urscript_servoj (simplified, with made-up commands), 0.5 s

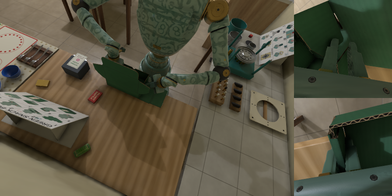R joints 72 48 -95 115 89 -90 99, 387 -197 791, 0 0 -100, 0 100 0, 9. L joints 49 39 -69 106 90 -65 30, 413 53 805, 1 -60 -80, 66 60 -45, 17. Torso joints 310. Base. Camera 886 160 1587, -45 -8 -89, -40 91 12
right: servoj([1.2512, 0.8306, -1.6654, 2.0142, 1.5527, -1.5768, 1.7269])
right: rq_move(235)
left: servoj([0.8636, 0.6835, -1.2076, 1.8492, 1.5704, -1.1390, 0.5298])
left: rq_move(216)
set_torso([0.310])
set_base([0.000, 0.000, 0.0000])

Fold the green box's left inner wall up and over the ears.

right: servoj([1.2418, 0.8311, -1.6687, 2.0046, 1.5387, -1.5701, 1.7206])
right: rq_move(243)
left: servoj([0.6861, 0.8701, -1.1397, 2.0020, 1.4854, -0.9261, 0.7461])
left: rq_move(223)
set_base([0.000, 0.000, -0.0002])
